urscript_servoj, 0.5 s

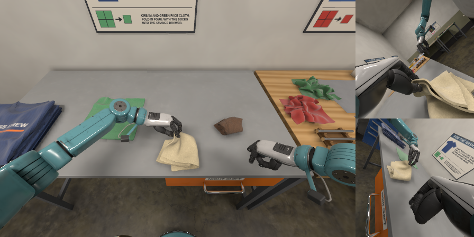R joints 17 84 -44 131 57 -21 8, 363 -250 923, 14 15 -98, 68 70 21, 0, tips 21 44 80, 17 47 124, 6 44 74. L joints 49 25 -54 74 115 -57 -79, 476 6 916, -2 -54 -84, 2 84 -54, 0, tips 15 -36 126, 22 -51 126, 2 -51 126. Torso joints 345. Base. Head 0 49. Camera 133 0 1399, 66 0 -75, 0 -100 0
servoj([0.2957, 1.4701, -0.7700, 2.2843, 0.9933, -0.3690, 0.1339]) # right
rq_move(255) # right
set_thumb([0.021, 0.044, 0.080]) # right
set_index([0.017, 0.047, 0.124]) # right
set_middle([0.006, 0.044, 0.074]) # right
servoj([0.8541, 0.4379, -0.9458, 1.3002, 2.0011, -0.9930, -1.3701]) # left
rq_move(254) # left
set_thumb([0.015, -0.036, 0.126]) # left
set_index([0.022, -0.051, 0.126]) # left
set_middle([0.002, -0.051, 0.126]) # left
set_torso([0.345])
set_base([0.000, 0.000, 0.0000])
set_head([0.0014, 0.8498])

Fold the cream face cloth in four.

servoj([0.2931, 1.4732, -0.7721, 2.2827, 0.9934, -0.3641, 0.1347]) # right
set_index([0.018, 0.048, 0.124]) # right
set_middle([0.006, 0.044, 0.075]) # right
servoj([1.0382, 0.4116, -1.1046, 1.3884, 1.8336, -0.9189, -1.0403]) # left
rq_move(255) # left
set_thumb([0.021, -0.081, 0.102]) # left
set_index([0.018, -0.023, 0.110]) # left
set_middle([0.006, -0.036, 0.118]) # left
